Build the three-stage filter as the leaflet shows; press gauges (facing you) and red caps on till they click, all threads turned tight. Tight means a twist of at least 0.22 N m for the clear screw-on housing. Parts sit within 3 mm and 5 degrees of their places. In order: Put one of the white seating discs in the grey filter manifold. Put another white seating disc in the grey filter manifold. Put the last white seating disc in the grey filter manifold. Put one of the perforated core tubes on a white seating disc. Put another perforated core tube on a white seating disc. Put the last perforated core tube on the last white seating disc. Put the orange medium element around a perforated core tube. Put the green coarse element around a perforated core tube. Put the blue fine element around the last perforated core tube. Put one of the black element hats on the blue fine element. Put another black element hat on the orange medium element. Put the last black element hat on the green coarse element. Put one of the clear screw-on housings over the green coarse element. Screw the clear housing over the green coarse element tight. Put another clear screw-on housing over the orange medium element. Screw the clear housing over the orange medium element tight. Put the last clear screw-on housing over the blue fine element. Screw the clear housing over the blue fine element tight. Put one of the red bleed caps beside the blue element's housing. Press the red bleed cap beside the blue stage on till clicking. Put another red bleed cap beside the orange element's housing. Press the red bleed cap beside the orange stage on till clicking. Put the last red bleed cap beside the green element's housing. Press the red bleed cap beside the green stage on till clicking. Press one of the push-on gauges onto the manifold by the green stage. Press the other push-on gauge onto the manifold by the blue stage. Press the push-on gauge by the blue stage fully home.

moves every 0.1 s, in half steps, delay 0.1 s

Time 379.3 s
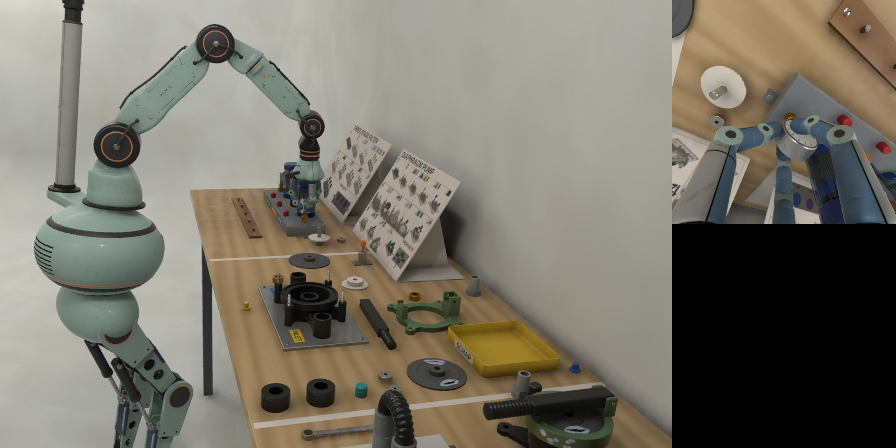C518 R486640727499600506466494594014t500489644i515508645m485508645e420524709

R500506500
R500514500t500511495i471490482m528491482
R500516500
R499516502
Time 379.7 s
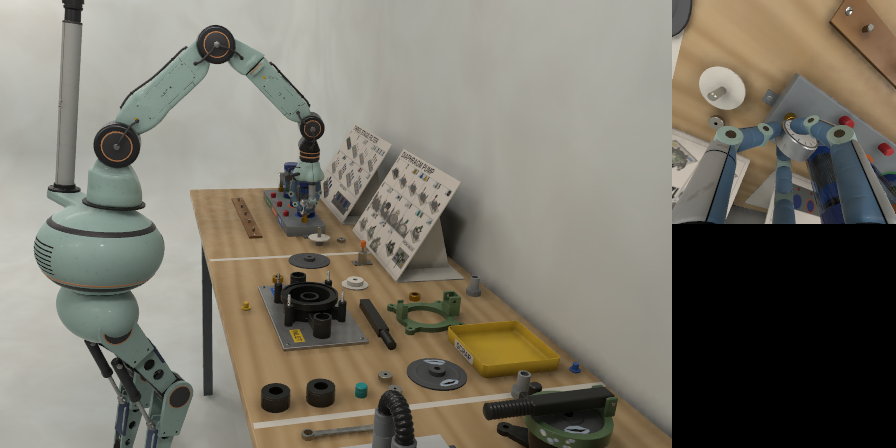C518 R487641727499600506466494594014t500488644i515508645m486508645e420525709

R498520503502500501500t500511494i473491483m527492483
R498526503
Rt500516490i476488485m523488485
hold
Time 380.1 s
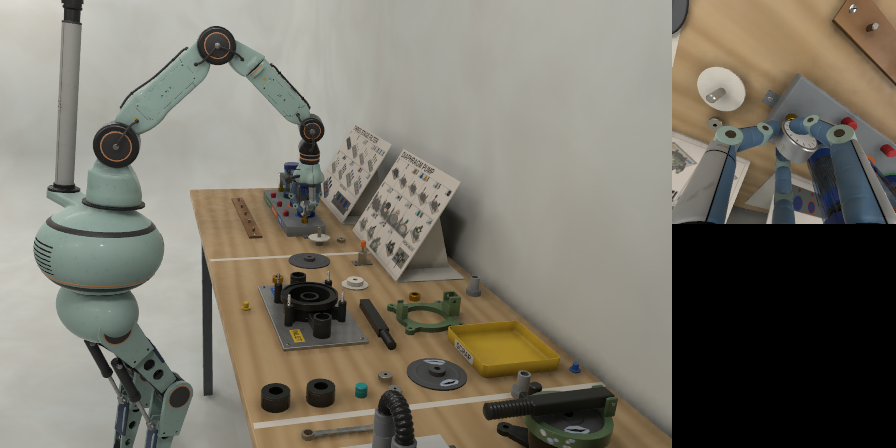C518 R487643727499600507466493594014t500488645i515506644m486507644e421526709

hold
R496508505
R496498505
R496492505
